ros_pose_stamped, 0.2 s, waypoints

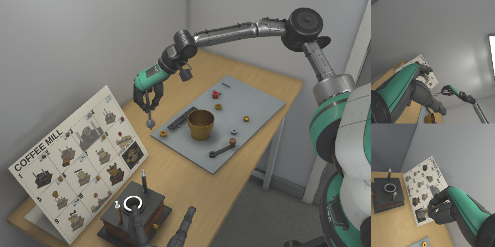R 565 -361 317, 3 -1 -100, 97 22 3, 0, tips 15 39 124, 24 54 125, 6 54 125, -10 42 56, -22 42 50. L 499 56 396, -4 -98 17, -99 6 12, 96, tips 15 12 123, 21 -106 124, 4 -106 125, -13 -107 122, -28 -104 102. Base. Camera 448 534 1096, 1 -73 -69, -100 -1 0
right_pose: {position: {x: 0.5648, y: -0.3613, z: 0.3173}, orientation: {x: 0.624, y: 0.781, z: 0.007, w: 0.015}}
right_gripper: {position: 0.0002}
right_thumb: {thumb_x: 0.0152, thumb_y: 0.0386, thumb_z: 0.1237}
right_index: {index_x: 0.0236, index_y: 0.0539, index_z: 0.1249}
right_middle: {middle_x: 0.0058, middle_y: 0.0535, middle_z: 0.1254}
right_ring: {ring_x: -0.0099, ring_y: 0.0422, ring_z: 0.0558}
right_little: {little_x: -0.0218, little_y: 0.0415, little_z: 0.0505}
left_pose: {position: {x: 0.4990, y: 0.0559, z: 0.3958}, orientation: {x: 0.471, y: -0.437, z: 0.496, w: 0.584}}
left_gripper: {position: 0.0960}
left_thumb: {thumb_x: 0.0151, thumb_y: 0.0120, thumb_z: 0.1231}
left_index: {index_x: 0.0211, index_y: -0.1056, index_z: 0.1242}
left_middle: {middle_x: 0.0040, middle_y: -0.1062, middle_z: 0.1253}
left_ring: {ring_x: -0.0126, ring_y: -0.1069, ring_z: 0.1215}
left_little: {little_x: -0.0281, little_y: -0.1044, little_z: 0.1022}
base: {forward: 0.0000, left: 0.0000, turn_left: 0.000}

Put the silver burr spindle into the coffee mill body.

right_pose: {position: {x: 0.5906, y: -0.3110, z: 0.3222}, orientation: {x: 0.645, y: 0.764, z: 0.004, w: 0.000}}
right_gripper: {position: 0.0000}
right_thumb: {thumb_x: 0.0162, thumb_y: 0.0492, thumb_z: 0.1199}
right_index: {index_x: 0.0222, index_y: 0.0485, index_z: 0.1230}
right_middle: {middle_x: 0.0058, middle_y: 0.0495, middle_z: 0.1226}
right_ring: {ring_x: -0.0100, ring_y: 0.0424, ring_z: 0.0557}
right_little: {little_x: -0.0213, little_y: 0.0411, little_z: 0.0508}
left_pose: {position: {x: 0.4984, y: 0.0564, z: 0.3961}, orientation: {x: 0.471, y: -0.437, z: 0.496, w: 0.584}}
base: {forward: 0.0002, left: -0.0001, turn_left: 0.000}
